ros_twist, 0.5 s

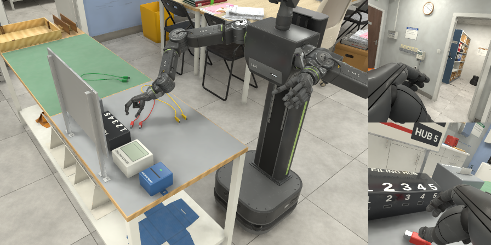R 664 -268 64, 43 12 -90, 66 -72 22, 28, tips 12 33 105, 18 73 106, 3 73 105, -8 32 49, -18 31 46. L 488 339 397, 81 -35 -46, -52 -79 -32, 81, tips 13 10 103, 18 -89 104, 3 -89 105, -11 -90 102, -24 -88 86. Base. Camera 1230 812 912, -50 -63 -60, -79 62 1

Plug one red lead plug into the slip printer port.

right_twist: {linear: {x: 0.000, y: -0.001, z: -0.019}, angular: {x: -0.01, y: 0.00, z: 0.01}}
right_gripper: {position: 0.028}
right_thumb: {thumb_x: 0.000, thumb_y: 0.000, thumb_z: 0.000}
right_index: {index_x: 0.000, index_y: 0.000, index_z: 0.000}
right_middle: {middle_x: 0.000, middle_y: 0.000, middle_z: 0.000}
right_ring: {ring_x: 0.000, ring_y: 0.000, ring_z: 0.000}
right_little: {little_x: 0.000, little_y: 0.000, little_z: 0.000}
left_twist: {linear: {x: 0.000, y: 0.000, z: 0.000}, angular: {x: 0.00, y: 0.00, z: 0.00}}
left_gripper: {position: 0.081}
left_thumb: {thumb_x: 0.000, thumb_y: 0.000, thumb_z: 0.000}
left_index: {index_x: 0.000, index_y: 0.000, index_z: 0.000}
left_middle: {middle_x: 0.000, middle_y: 0.000, middle_z: 0.000}
left_ring: {ring_x: 0.000, ring_y: 0.000, ring_z: 0.000}
left_little: {little_x: 0.000, little_y: 0.000, little_z: 0.000}
cmd_vel: {linear: {x: 0.000, y: 0.000}, angular: {z: 0.000}}
